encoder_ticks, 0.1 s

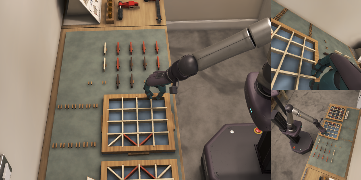R joints -43 20 -36 105 -19 26 48, 570 66 73, 4 -1 -100, 94 -35 4, 13, tips 15 33 125, 24 60 125, 7 60 125, -10 40 65, -21 40 59. Torso joints 570. Base. Camera 658 1020 1254, -1 -64 -77, -100 3 -2
1557,2277,1638,3240,1836,2342,2589,13,15,33,125,24,60,125,7,60,125,-10,40,65,-21,40,59,570,0,0,2048

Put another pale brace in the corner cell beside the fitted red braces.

1803,2206,1792,3296,1969,2271,2257,13,15,33,125,24,60,125,6,60,125,-10,41,65,-21,39,60,570,0,0,2048
